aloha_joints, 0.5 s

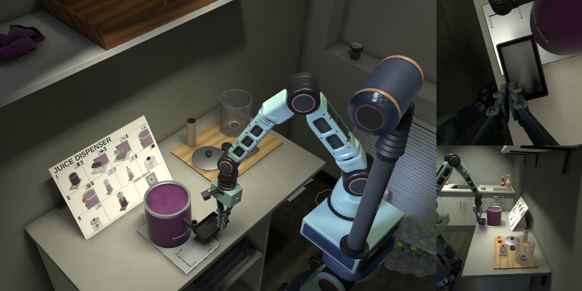R joints -40 31 -1 121 18 26 -69, 335 296 890, -4 13 -99, 100 4 -4, 2. Torso joints 395. Base. Camera -401 1051 2245, 52 -52 -68, -69 -72 2
[-0.693, 0.545, -0.011, 2.108, 0.313, 0.459, -1.206, 0.01, 0.395, 0.000, 0.000, 0.000]

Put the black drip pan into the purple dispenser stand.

[-0.828, 0.702, -0.006, 1.940, 0.305, 0.444, -1.077, 0.00, 0.395, 0.000, 0.000, 0.000]
